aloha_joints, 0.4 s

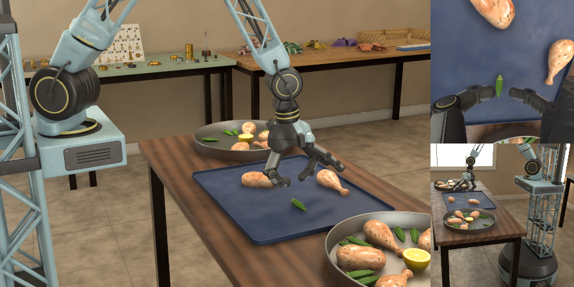R joints 38 33 14 121 -10 20 -17, 588 -239 69, 14 1 -99, 99 0 14, 24, tips 0 -25 158, 30 122 159, 0 23 160, -30 124 157. Torso joints 534. Base. Camera -92 -1344 604, 36 88 -31, 92 -39 -3
[0.657, 0.568, 0.241, 2.120, -0.181, 0.351, -0.292, 0.16, 0.000, -0.025, 0.158, 0.030, 0.122, 0.159, 0.000, 0.023, 0.160, -0.030, 0.124, 0.157, 0.534, 0.000, 0.000, 0.000]

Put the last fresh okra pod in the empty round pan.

[0.646, 0.584, 0.212, 2.104, -0.178, 0.351, -0.265, 0.16, 0.000, -0.025, 0.157, 0.030, 0.125, 0.157, 0.000, 0.023, 0.160, -0.030, 0.124, 0.157, 0.534, 0.000, 0.000, 0.000]
